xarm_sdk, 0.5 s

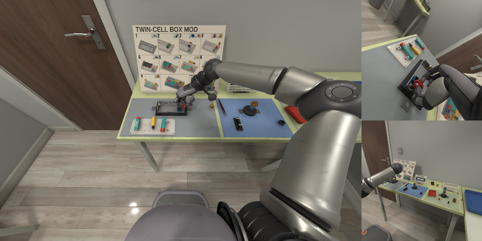R 500 -9 43, 0 3 -100, 0 100 3, 5, tips 15 26 90, 15 50 91, 5 38 53, -8 36 47. Base. Camera 124 -1 456, 58 1 -82, 1 -100 0
arm.set_servo_cartesian([500.1, -9.0, 43.1, 178.5, 0.2, 179.8])
arm.set_gripper_position(57)
arm.move_thumb(15.1, 25.7, 90.2)
arm.move_index(15.4, 49.8, 91.3)
arm.move_middle(5.4, 37.6, 52.8)
arm.move_ring(-8.3, 36.3, 46.8)
base.move(0.0, 0.0, 0.0)

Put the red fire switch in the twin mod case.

arm.set_servo_cartesian([500.8, -12.9, 37.2, 187.7, 1.5, 181.8])
arm.set_gripper_position(0)
arm.move_thumb(15.5, 31.4, 87.5)
arm.move_index(16.3, 44.8, 88.7)
arm.move_middle(5.4, 37.1, 53.4)
